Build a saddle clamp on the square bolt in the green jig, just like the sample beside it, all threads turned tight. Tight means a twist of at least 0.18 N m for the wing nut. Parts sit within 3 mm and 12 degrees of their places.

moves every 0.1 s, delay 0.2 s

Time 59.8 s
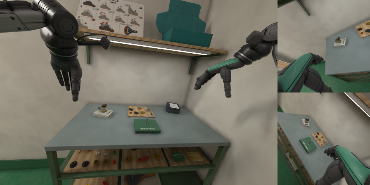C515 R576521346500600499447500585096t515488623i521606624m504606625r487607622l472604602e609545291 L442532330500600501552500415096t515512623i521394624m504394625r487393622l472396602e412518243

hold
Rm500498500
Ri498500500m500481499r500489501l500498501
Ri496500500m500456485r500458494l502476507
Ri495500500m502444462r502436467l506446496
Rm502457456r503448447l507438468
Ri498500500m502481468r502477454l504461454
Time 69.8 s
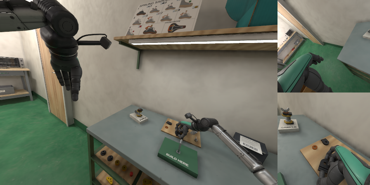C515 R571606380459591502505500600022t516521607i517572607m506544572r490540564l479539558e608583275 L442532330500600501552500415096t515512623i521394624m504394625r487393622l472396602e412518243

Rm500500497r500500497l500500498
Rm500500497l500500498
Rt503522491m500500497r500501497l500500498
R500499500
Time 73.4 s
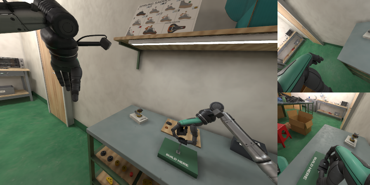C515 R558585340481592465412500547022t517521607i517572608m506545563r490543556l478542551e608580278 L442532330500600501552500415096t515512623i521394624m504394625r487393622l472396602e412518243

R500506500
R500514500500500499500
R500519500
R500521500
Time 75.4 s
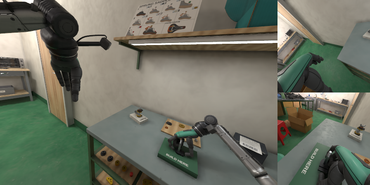C515 R558603340482592464412501548031t516515607i516578608m506544571r490540562l478540556e607587273 L442532330500600501552500415096t515512623i521394624m504394625r487393622l472396602e412518243

Rr500500502
Rl500500502
R500497499e503497499
R500482500
R500465500
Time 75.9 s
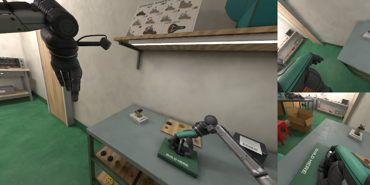C515 R558603340482592465412501548029t516516607i516578608m506543574r490541565l479539559e607587273 L442532330500600501552500415096t515512623i521394624m504394625r487393622l472396602e412518243

R500455500
R502456503500502500500
R511466519500510500500
R520480536500519501500
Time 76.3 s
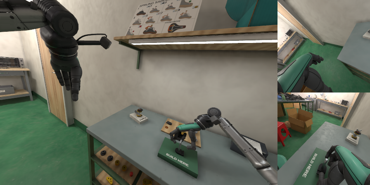C515 R558588340482592465412501548029t516516607i516578608m506543574r490540566l478539560e608580278 L442532330500600501552500415096t515512623i521394624m504394625r487393622l472396602e412518243

R527494548500527501500
R530504554500532500500e503487505
R530510555500535500500
R530513555501536500500
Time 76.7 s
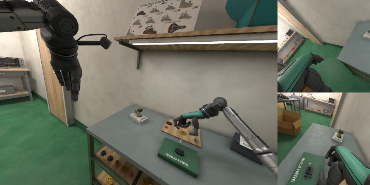C515 R566580357471591472431500572029t516516607i516578608m506543574r490540566l478539560e609574282 L442532330500600501552500415096t515512623i521394624m504394625r487393622l472396602e412518243

R530515554501536500500
R529517554501536500500
R528521554501534500500
R527524551502530499500e499475514
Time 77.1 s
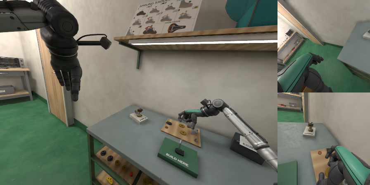C515 R578586381459591489476501597029t516516607i516578608m506543574r490540566l478539560e609569285 L442532330500600501552500415096t515512623i521394624m504394625r487393622l472396602e412518243

R521527541502521499500
R515527529501512499500
R510517515
R506506505501502499500
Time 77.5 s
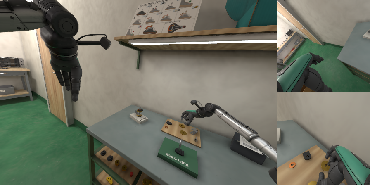C515 R587596401458591504513501599029t516516607i516578608m506543574r490540566l478539560e608557292 L442532330500600501552500415096t515512623i521394624m504394625r487393622l472396602e412518243

hold
hold
R500501500
hold
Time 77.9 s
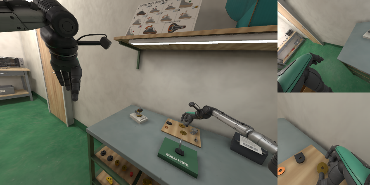C515 R589599404459591506515501599029t516516607i516578608m506543574r490540566l478539560e607555293 L442532330500600501552500415096t515512623i521394624m504394625r487393622l472396602e412518243

R499506501e500495499
R498515501e498491503
R498518501500500501500e498490502
R500511501e499490502
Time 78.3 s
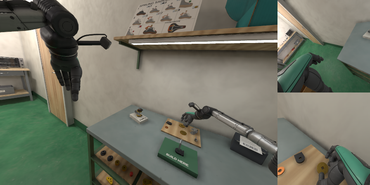C515 R588600404459591506516501599029t516516607i516578608m506543574r490540566l478539560e607554293 L442532330500600501552500415096t515512623i521394624m504394625r487393622l472396602e412518243

R501507499e499491502
R500505500e499491501
R499503500e499493501
hold
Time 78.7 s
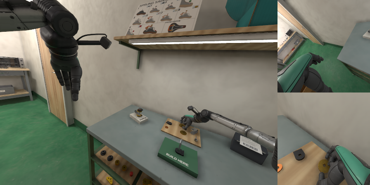C515 R588606404458590506516501599029t516516607i516578608m506543574r490540566l478539560e607549294 L442531330500600501552500415096t515512623i521394624m504394625r487393622l472396602e412518243

R500502500
Rt500499500
Rt501506500i501495500
hold
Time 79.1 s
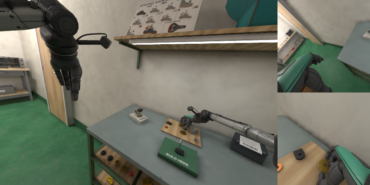C515 R588607405458590506516501599029t516517607i516578608m506543574r490540566l478539560e606548295 L442531330500600501552500415096t515512623i521394624m504394625r487393622l472396602e412518243

Rt501505500i501495500
Rt500499500i500499500
Rt500506498i501492497m500500499r500500499l501500499
Rt500514496i502485494m500500497r500500497l501500497
Rt501521493i504480490
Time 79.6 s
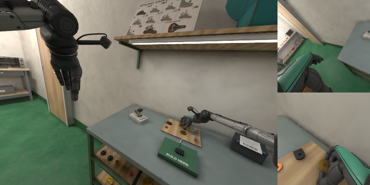C515 R588607404458590506516501599023t517520606i517573608m506543574r490540565l478539560e606548295 L442531330500600501552500415096t515512623i521394624m504394625r487393622l472396602e412518243

Ri504481491m500500497r500500497
Rt501523492i503479491m500500497r500500497l501500498
Ri502479490m500500497l501501498
Rm500500497r500500497l500500498
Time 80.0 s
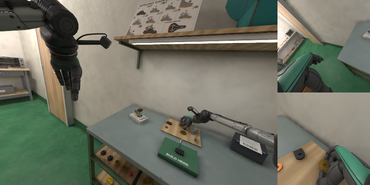C515 R588607404458590506516501599022t517521607i518572607m506544570r490540562l479539556e606548295 L442531330500600501552500415096t515512623i521394624m504394625r487393622l472396602e412518243

Ri504478490m500500497r500500497l500500498
hold
R500501500m500500497r500501497l500501498
R500500500
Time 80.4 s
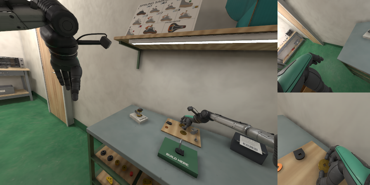C515 R588607404458590506516501599022t517521607i517572608m506544566r490540559l479540554e607548295 L442531330500600501552500415096t515512623i521394624m504394625r487393622l472396602e412518243

R499498500
R499494500t501521492i504480491m500501498r499501499l500501499e502508497
R495487497500498500500t501516494i503484494r499501499l500501498e504523493
R492478490500496500500t500511496i502489496m500501498r500501498e506530487
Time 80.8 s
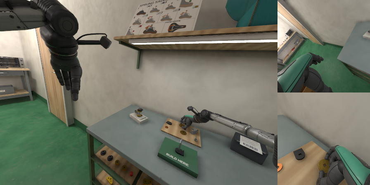C515 R588606404458590505515501599022t517521607i517572608m506544564r490541557l478541552e607550294 L442532330500600501552500415096t515512623i521394624m504394625r487393622l472396602e412518243

R491473483500496500500t500512496m500501499r500501499l500501499e506530486
R485470471500493500500t501514495i502486495r500502499e505536481
R477470457500490501500t501516494i502484493
R475474448500488501500t501519493i503482492r500501500
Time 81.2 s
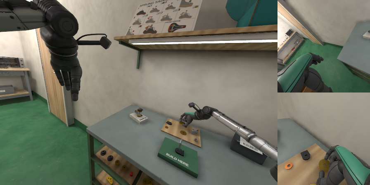C515 R583595397458591503508501600023t517521607i517572608m506545562r490543555l478542550e609564288 L442532330500600501552500415096t515512623i521394624m504394625r487393622l472396602e412518243

R474478444500487500500t501521492i503480491
R473482443499486500500t501523490i504479489
R473486443499486500500
R472489442499487501500e499519475
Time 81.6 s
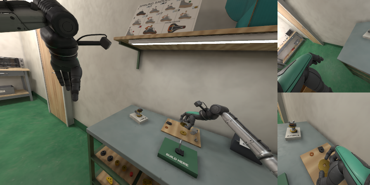C515 R575587376458591498494499600023t517521607i517572608m506545562r490543555l478542551e610576279 L442532330500600501552500415096t515512623i521394624m504394625r487393622l472396602e412518243

R472491442499488501500
R475493449499491501500
R480496460499494501500
R487498476
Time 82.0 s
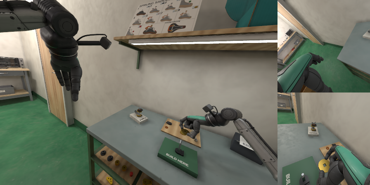C515 R564582349460591491478499597023t517521607i517572608m506545562r490543555l478542551e609587264 L442532330500600501552500415096t515512623i521394624m504394625r487393622l472396602e412518243

hold
hold
R499500500499499500500
R498500499
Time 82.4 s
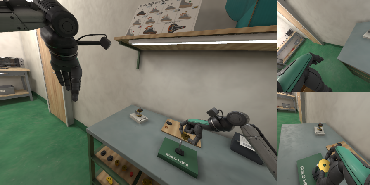C515 R561582343460591490475500597023t517521607i517572608m506545562r490543555l478542551e608590262 L442532330500600501552500415096t515512623i521394624m504394625r487393622l472396602e412518243

R494499497499499500500
R489499496498499501500
R487500495498499501500
R488501495498499501500
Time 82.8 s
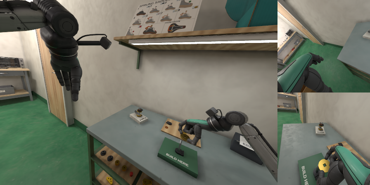C515 R559582342460591487474502597023t517521607i517572608m506545562r490543555l478542551e608589262 L442532330500600501552500415096t515512623i521394624m504394625r487393622l472396602e412518243

R493503497
R497504499
R499505500
R500506500
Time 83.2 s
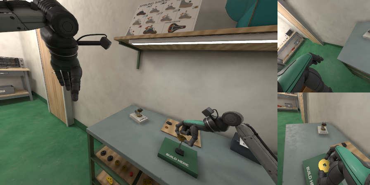C515 R556583341459590486473503596023t517521607i517572608m506545562r490543555l478542551e608589262 L442532330500600501552500415096t515512623i521394624m504394625r487393622l472396602e412518243

hold
R500503499
R500502500
hold
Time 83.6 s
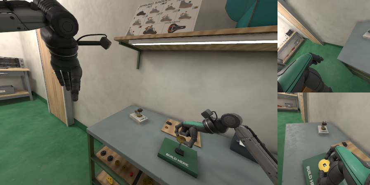C515 R556585341459590485473503596023t517521607i517572608m506545562r490543555l478542551e608590262 L442532330500600501552500415096t515512623i521394624m504394625r487393622l472396602e412518244

hold
R501505500499502502500
R502512500499505505500
R502516500
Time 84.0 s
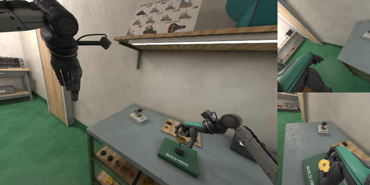C515 R556586341458589485474504597023t517521607i517572608m506545562r490543555l478542551e608591261 L442532330500600501552500415096t515512623i521394624m504394625r487393622l472396602e412518243

R500518499
R500522499
R500524500e497505487
R500520500t501521491i504480491e498503489
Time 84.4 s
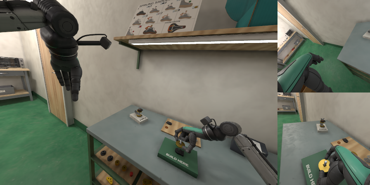C515 R556594341454588486477503597023t517521607i517572608m506545562r490543555l478542551e605595255 L442532330500600501552500415096t515512623i521394624m504394625r487393622l472396602e412518243

R500513500t500514495i502486495
R500506499t500505499i501495499
Rt500499500i499500500
Rt500498500i500501500
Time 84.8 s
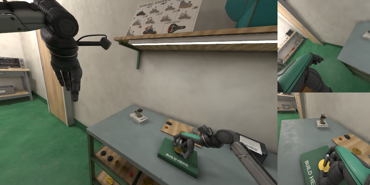C515 R556601341454588487477503597023t517521607i517572608m506545562r490543555l478542551e604596252 L442532330500600501552500415096t515512623i521394624m504394625r487393622l472396602e412518243

Rt500498500i500503500
R500500500t499497500i500503500
Rt499496500i499505499m500499502r500499501l500499501
Rm500498506r500497503l501497503
Rm500498507r500499505l500499504
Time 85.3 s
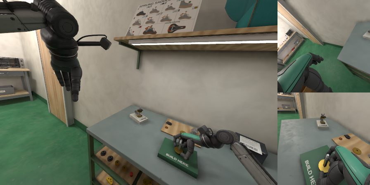C515 R556601341454588486478503597027t516518607i517575608m506545562r490543555l478542551e604596252 L442532330500600501552500415096t515512623i521394624m504394625r487393622l472396602e412518243

Ri500501500m500499507r500499504l501498504
Ri500499500m500500506r500499506l501499505
Ri500499500l500500503
Rm500500503r500499505l500500503
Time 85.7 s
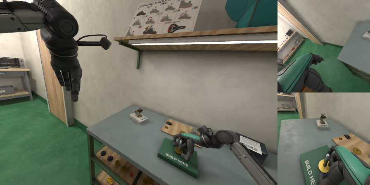C515 R556601341454588487478503597030t516516607i516579607m506543570r490541560l478540555e605596252 L442532330500600501552500415096t515512623i521394624m504394625r487393622l472396602e412518243

Rr500500502
Rr500500502
R500497500l501500501
R500483500
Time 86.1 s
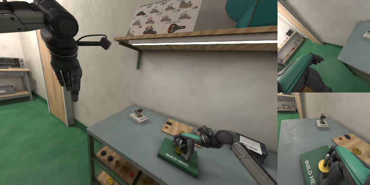C515 R556601341454588487478503597030t516515607i516578607m506543574r490540565l478539559e605596252 L442532330500600501552500415096t515512623i521394624m504394625r487393622l472396602e412518243

R500468500
R500460499
R502459502t500502499i500497500
R515469514501498497500t501504499i501495500
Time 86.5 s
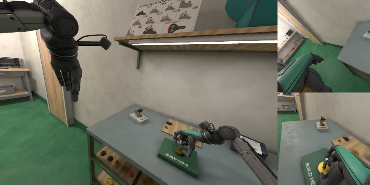C515 R556592341454588487478503597030t516515607i516578607m506543574r490540566l479539559e606593257 L442532330500600501552500415096t515512623i521394624m504394625r487393622l472396602e412518243

R528480527502495493500
R537492535503492490500t500503500i500499500
R541500539504491488500t500506499i501495498m500500499r500500499l500500499
R542506539505491486500t500501500i500499500m500501500r499500500l500500501e507473521
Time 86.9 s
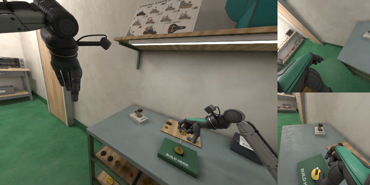C515 R562580347459590486474503597025t517519606i517574608m506543574r490540566l479539559e609587266 L442532330500600501552500415096t515512623i521394624m504394625r487393622l472396602e412518244

R542508539507490486500t500502499i500496499r500500499l500499500e505474519
R542510540508490486500t501508498i501491498m500500498r500500498l500500498e502476519
R542512540508491487500t500500501i500500501m500500501r500501500l501500500e500477520
R541515539507491488500t500498501i499504501r500500501l500500501e499476519
